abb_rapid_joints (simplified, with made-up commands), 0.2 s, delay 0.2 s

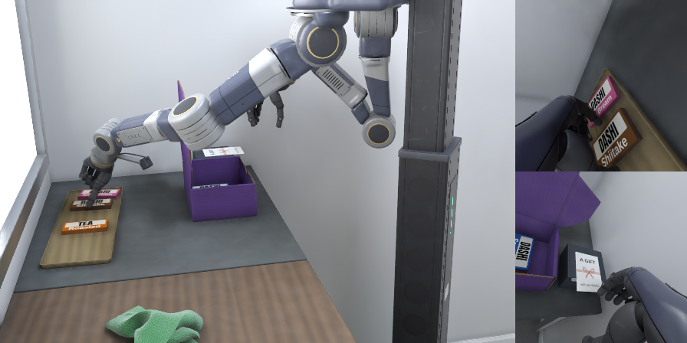R joints 69 5 -83 133 -1 -97 9, 377 -148 166, 0 -1 -100, 100 10 0, 60, tips 15 9 125, 21 84 126, 4 85 125, -12 85 122, -27 87 109. L joints 34 60 -81 43 83 -32 -69, 697 247 29, 38 25 -89, -54 84 1, 41, tips 15 -8 124, 15 -85 126, 6 -43 74, -10 -40 66, -21 -39 60. Torso joints 680. Base. Camera -400 1463 610, 43 -85 -31, -90 -44 -3
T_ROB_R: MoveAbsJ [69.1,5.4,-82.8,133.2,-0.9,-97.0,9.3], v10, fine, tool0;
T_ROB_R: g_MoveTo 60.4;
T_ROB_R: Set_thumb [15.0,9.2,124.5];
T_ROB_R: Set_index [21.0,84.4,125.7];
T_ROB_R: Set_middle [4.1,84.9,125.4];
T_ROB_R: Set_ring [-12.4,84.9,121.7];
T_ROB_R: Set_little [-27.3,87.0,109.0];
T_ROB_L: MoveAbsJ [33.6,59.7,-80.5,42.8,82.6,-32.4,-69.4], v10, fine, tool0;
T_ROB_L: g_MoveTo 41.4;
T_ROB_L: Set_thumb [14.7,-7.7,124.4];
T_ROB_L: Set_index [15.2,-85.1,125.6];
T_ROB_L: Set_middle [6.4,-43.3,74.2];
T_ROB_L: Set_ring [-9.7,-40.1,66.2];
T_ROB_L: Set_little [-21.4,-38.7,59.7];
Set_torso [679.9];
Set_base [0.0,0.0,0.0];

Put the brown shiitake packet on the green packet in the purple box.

T_ROB_R: g_MoveTo 60.5;
T_ROB_R: Set_thumb [15.1,8.9,124.5];
T_ROB_R: Set_index [21.0,83.7,125.6];
T_ROB_R: Set_middle [4.0,83.9,125.4];
T_ROB_R: Set_ring [-12.5,85.0,121.7];
T_ROB_R: Set_little [-27.9,86.5,109.4];
T_ROB_L: MoveAbsJ [32.5,58.7,-79.5,40.7,83.6,-31.7,-71.7], v50, fine, tool0;
T_ROB_L: g_MoveTo 27.2;
T_ROB_L: Set_thumb [15.1,-19.3,123.9];
T_ROB_L: Set_index [15.7,-72.6,125.1];
T_ROB_L: Set_middle [6.4,-43.3,72.2];
T_ROB_L: Set_ring [-9.7,-40.1,64.2];
T_ROB_L: Set_little [-20.9,-38.7,58.2];
Set_base [0.0,-0.1,0.0];
